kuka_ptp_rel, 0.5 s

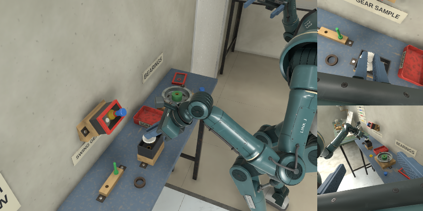R joints 41 33 -11 137 -84 73 -8, 329 -50 1146, 14 96 -25, 99 -13 8, 110. L joints -19 42 49 116 -135 78 8, 371 586 921, 65 29 -70, 41 -91 1, 12. Torso joints 351. Camera -31 1033 1530, 49 -60 -64, -78 -63 0

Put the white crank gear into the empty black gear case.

L: PTP_REL {A1 -0.42, A2 -1.04, A3 -0.66, A4 -0.09, A5 -0.73, A6 -1.35, A7 -0.42}
L: GRIP(0.2)
